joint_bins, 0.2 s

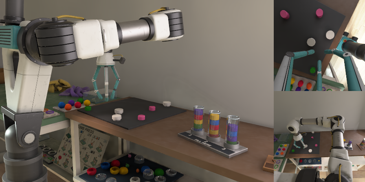R joints 104 11 -95 98 -83 86 90, 424 109 91, -1 0 -100, -100 7 1, 41, tips 0 -27 200, 23 14 199, -23 14 200. Torso joints 269. Base. Camera -293 -916 388, 64 73 -21, 75 -66 0

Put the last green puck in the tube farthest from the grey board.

125 100 127 104 127 127 133 59 128 128 128 128 128 128 128 128 128 128 128 128 128
